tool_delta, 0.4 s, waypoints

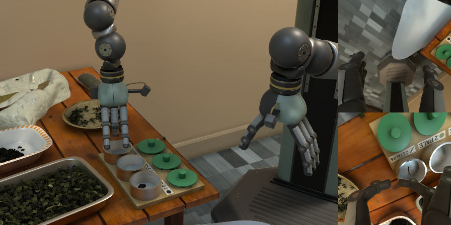R -141 664 1161, 2 99 -12, 13 -12 -98, 13, tips 0 -16 129, 23 102 129, 0 15 130, -23 102 129. L 227 562 900, 0 100 0, -85 0 53, 126, tips 0 76 145, 23 -74 147, 0 -74 147, -23 -74 147. Base. Camera 724, 0 46 89, 100 0 0

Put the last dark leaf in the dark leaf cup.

R484336487511500503501t500500500m500500500r500499501 L500500500500500500500 B500500500
